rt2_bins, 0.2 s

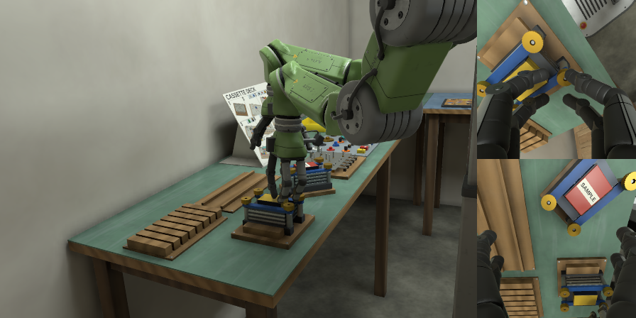R 416 -197 150, 0 0 -100, -100 0 0, 126, tips 18 -80 143, 18 80 143, -18 80 143, -18 -80 143. L 298 37 108, 6 7 -100, -76 65 0, 18, tips 18 17 147, 18 -17 146, -18 -17 147, -18 17 147. Base. Camera -89 858 464, 50 -82 -28, -86 -50 -7

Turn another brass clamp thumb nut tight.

0 128 128 128 128 128 128 0 128 128 128 128 128 128 128 128 128 128 128 128 124 141 128 127 128 192 218 128 128 128 128 128 128 128 128 128 128 128 128 128 128 128
